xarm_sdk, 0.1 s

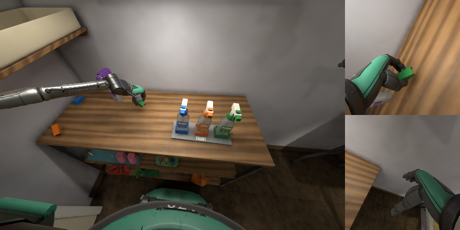R 489 -498 351, 0 0 -100, 99 -17 0, 96, tips 15 -12 123, 21 106 124, 4 106 125, -13 107 122, -28 104 102. L 574 256 77, 7 19 -98, -91 41 2, 21, tips 15 -30 124, 24 -65 126, 6 -66 125, -10 -41 57, -21 -41 52. Base. Camera 127 9 545, 62 8 -78, 11 -99 -1
right.set_servo_cartesian([489.4, -497.7, 351.3, -179.9, 0.0, 80.1])
right.set_gripper_position(850)
right.move_thumb(15.0, -12.0, 123.1)
right.move_index(21.1, 105.6, 124.2)
right.move_middle(4.0, 106.3, 125.3)
right.move_ring(-12.5, 106.7, 121.6)
right.move_little(-28.1, 104.4, 102.2)
left.set_servo_cartesian([574.0, 255.7, 76.6, 178.9, 11.4, -114.7])
left.set_gripper_position(186)
left.move_thumb(14.7, -29.9, 124.1)
left.move_index(24.0, -65.4, 125.6)
left.move_middle(6.4, -66.4, 125.0)
left.move_ring(-10.0, -41.1, 56.7)
left.move_little(-21.4, -40.6, 51.7)
base.move(0.0, 0.0, 0.0)

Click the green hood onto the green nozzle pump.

right.set_servo_cartesian([489.5, -498.3, 351.0, -179.9, 0.0, 80.1])
right.move_thumb(14.9, -12.0, 123.1)
left.set_servo_cartesian([568.2, 214.0, 117.3, 175.8, 10.6, -122.3])
left.set_gripper_position(58)
left.move_thumb(17.0, -49.6, 117.9)
left.move_index(22.8, -54.8, 122.5)
left.move_middle(5.9, -57.6, 122.0)
left.move_ring(-10.4, -41.4, 56.0)
left.move_little(-20.8, -40.0, 52.2)
base.move(0.0, -0.1, 0.0)
